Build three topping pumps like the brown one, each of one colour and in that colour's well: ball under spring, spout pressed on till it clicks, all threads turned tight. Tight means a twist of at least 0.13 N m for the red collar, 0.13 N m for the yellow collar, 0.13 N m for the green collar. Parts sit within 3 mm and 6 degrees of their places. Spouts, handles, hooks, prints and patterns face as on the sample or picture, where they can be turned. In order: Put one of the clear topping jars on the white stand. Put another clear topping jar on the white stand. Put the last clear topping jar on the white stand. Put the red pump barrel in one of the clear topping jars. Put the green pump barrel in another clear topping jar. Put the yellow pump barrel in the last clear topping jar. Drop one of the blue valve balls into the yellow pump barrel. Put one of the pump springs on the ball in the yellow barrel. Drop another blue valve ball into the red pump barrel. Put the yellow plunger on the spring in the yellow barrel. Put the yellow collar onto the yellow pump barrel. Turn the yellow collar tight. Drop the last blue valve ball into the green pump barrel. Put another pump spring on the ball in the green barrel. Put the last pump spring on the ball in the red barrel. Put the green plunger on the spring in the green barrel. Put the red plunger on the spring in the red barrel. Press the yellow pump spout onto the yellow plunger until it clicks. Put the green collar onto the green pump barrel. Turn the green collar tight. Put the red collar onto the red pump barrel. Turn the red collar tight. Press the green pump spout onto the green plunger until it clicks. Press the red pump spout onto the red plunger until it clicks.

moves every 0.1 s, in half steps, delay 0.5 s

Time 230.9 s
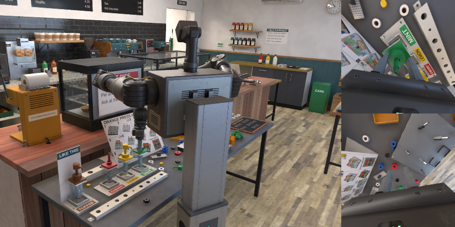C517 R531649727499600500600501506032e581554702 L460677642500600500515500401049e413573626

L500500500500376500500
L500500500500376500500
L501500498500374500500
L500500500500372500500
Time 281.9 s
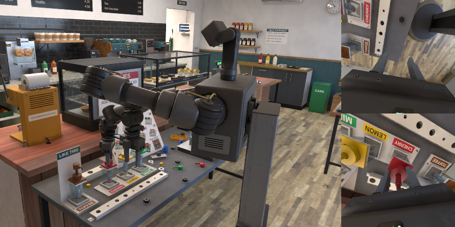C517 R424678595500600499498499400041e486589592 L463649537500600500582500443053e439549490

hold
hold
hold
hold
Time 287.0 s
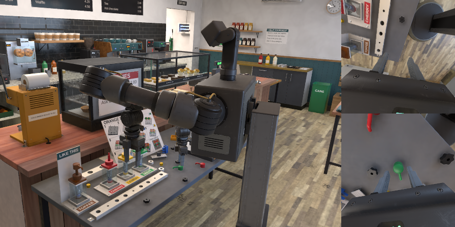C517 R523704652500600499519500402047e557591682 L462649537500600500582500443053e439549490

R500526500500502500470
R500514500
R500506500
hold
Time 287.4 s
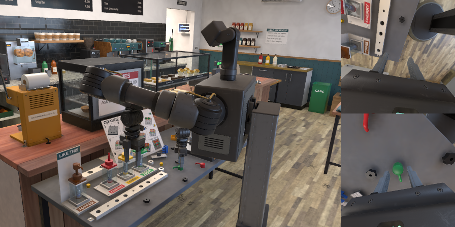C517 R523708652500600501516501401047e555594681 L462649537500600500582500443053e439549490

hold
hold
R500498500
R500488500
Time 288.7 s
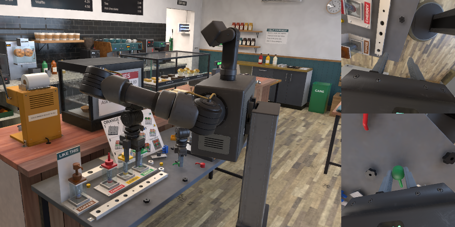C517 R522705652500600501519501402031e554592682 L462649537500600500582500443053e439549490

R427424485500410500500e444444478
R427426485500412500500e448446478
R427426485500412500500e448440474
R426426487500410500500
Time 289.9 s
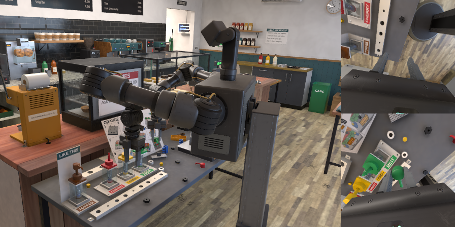C517 R480661644500600500593500536031e524558669 L462649537500600500582500443053e439549490

R489510499
R496510500500496500500
R500510500
hold
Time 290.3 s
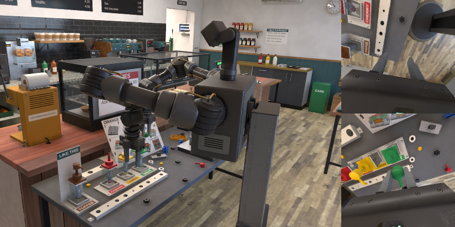C517 R468656641500600500569500572031e516555662 L462649537500600500582500443053e439549490

hold
hold
hold
hold
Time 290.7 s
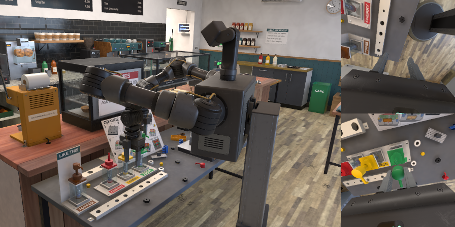C517 R464657641500600499561501579031e514555660 L462649537500600500582500443053e439549490

hold
hold
R492504503
R487508504502502501500e493516496
R483512507e491524495
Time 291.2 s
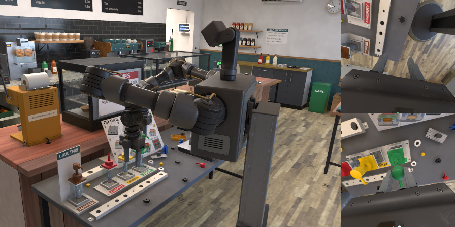C517 R464658641500600499561501579031e514556660 L462649537500600500582500443053e439549490

R483512507e491524495
R488514505500502500500e493522496
R495514502e495516497
R500516500
R500512500
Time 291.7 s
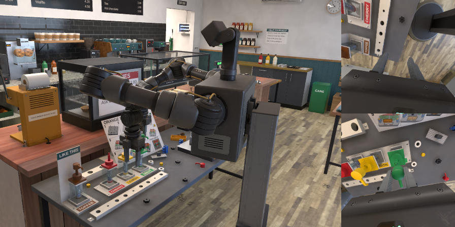C517 R463659641500600500562500579031e512558659 L462649537500600500582500443053e439549490

hold
hold
hold
R503506499
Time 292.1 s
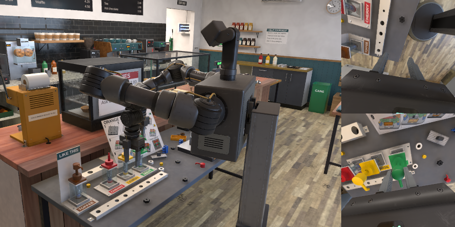C517 R461661642500600500562500578031e512561659 L462649537500600500582500443053e439549490

R503514499
R503534499
R501544498
R503524499
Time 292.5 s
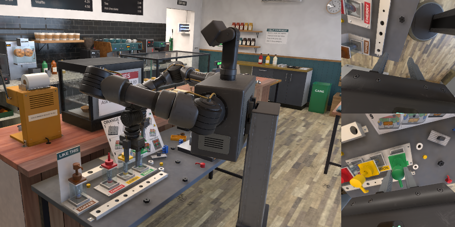C517 R460663643500600500562500578031e511562659 L462649537500600500582500443053e439549490

R504498502
R500478504
R497466505
R499464502
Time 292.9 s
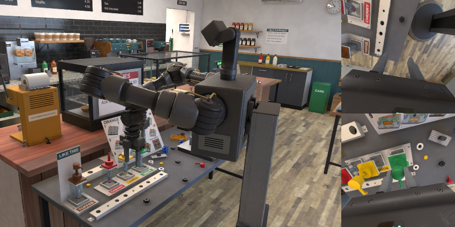C517 R460665642499600500563500578031e511563659 L463649537500600500582500443053e439549490

R502468496
R502478496
R500488500
hold
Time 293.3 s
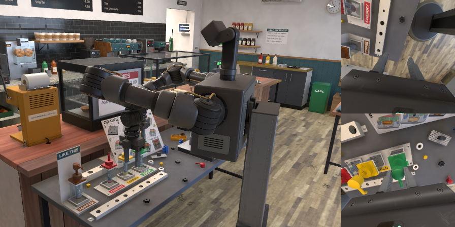C517 R461664643500600500562500578031e512563659 L462649538500600500582500443053e439549490

R499498502
hold
hold
hold
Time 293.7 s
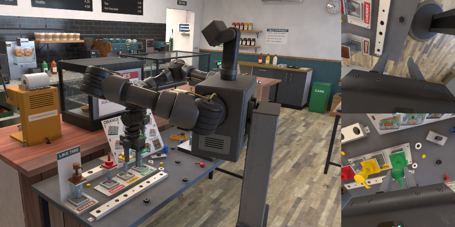C517 R461658642499600500562500578031e512560659 L463649537500600500582500443053e439549490

hold
hold
R500510500
R500520500
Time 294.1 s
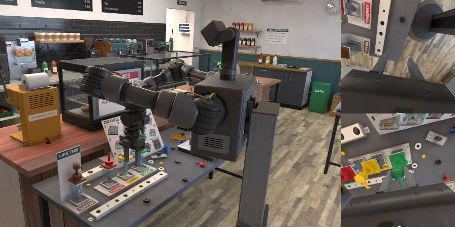C517 R461658643500600500562500578031e512559659 L462649538500600500582500443053e439549490

R501528498
R501530498
R501526498
R500518500500500500516
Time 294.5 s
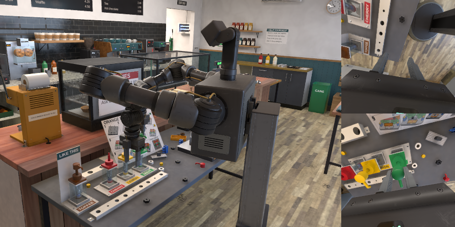C517 R461658643500600500562500578031e512559659 L462649537500600500582500443053e439549490

R500510500
hold
hold
hold
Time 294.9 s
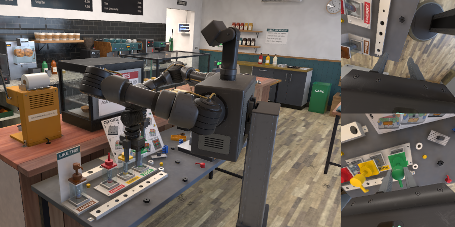C517 R461663642500600500562500578031e512562659 L462649537500600500582500443053e439549490

hold
hold
hold
hold
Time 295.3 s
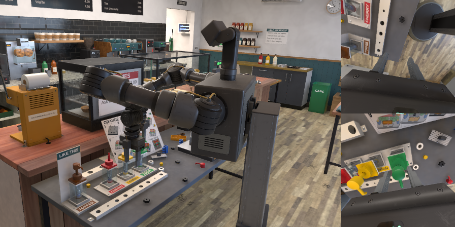C517 R461665642500600500562500578047e511564659 L462649537500600500582500443053e439549490

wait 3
R502486501
R502472501
R506452501e511462505
R515446501500504500500e516454508
R539456507500526500500e534468526
R563478512500552500500
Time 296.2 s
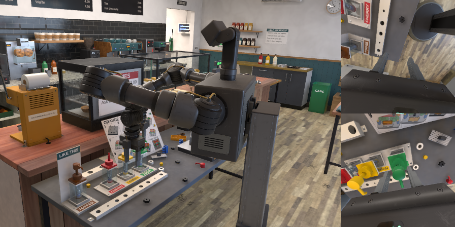C517 R461665642500600500562500578047e511564659 L462649537500600500582500443053e439549490

R590506521498574499500
R605526524498582499500
R611542525498588499500
R610550522500588500500e581538552
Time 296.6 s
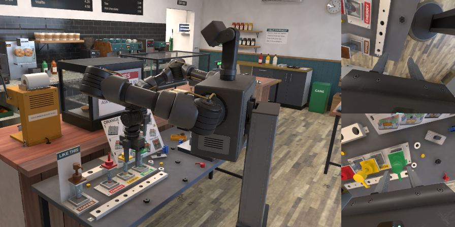C517 R462656643499600500564500577047e513558660 L462649537500600500582500443053e439549490

R606556520501588498500e579538547
R606558520499588497500e580542541
R604558521498588499500e582546537
R605556524500588500500e588540534
